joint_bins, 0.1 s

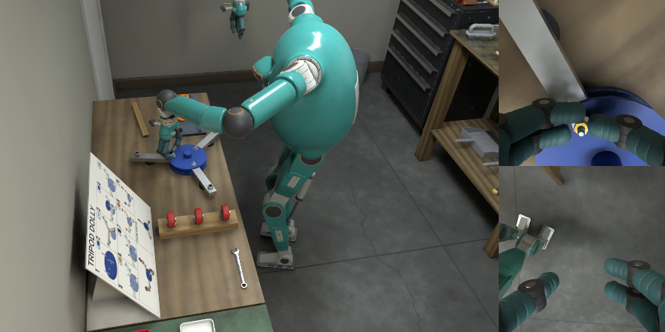R joints 70 97 -41 131 -69 96 -62, 307 -310 210, 0 0 -100, 47 -88 0, 40, tips 0 -29 145, 12 28 146, -12 28 146. L joints 64 79 -61 99 -91 81 -78, 447 372 39, -1 -1 -100, -39 -92 1, 7, tips 0 13 129, 12 -6 128, -12 -16 131. Torso joints 483. Base. Camera 46 1694 1187, 6 -75 -66, -99 -13 5

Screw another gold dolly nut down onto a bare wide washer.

128 128 128 128 128 128 128 80 128 128 128 128 128 128 128 128 128 127 128 129 127 128 128 170 19 128 128 128 128 126 129 128 129 128 128 128 128 128
